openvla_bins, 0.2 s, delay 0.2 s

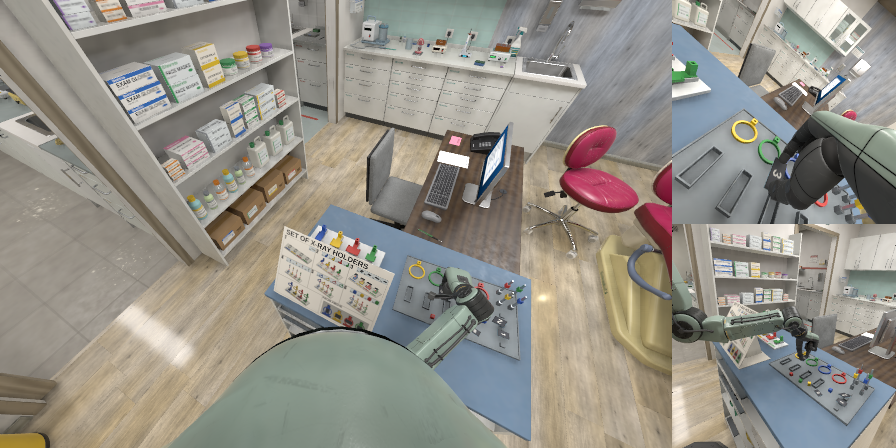R 405 243 896, 5 56 83, 34 -79 51, 19, tips 19 28 149, 21 78 150, 8 54 76, -13 51 67. Base. Camera 943, 0 -64 -77

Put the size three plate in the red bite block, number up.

99 108 139 124 101 93 9 128 128 128 128 128 128 128 128 128 128 128 128 128 128 128
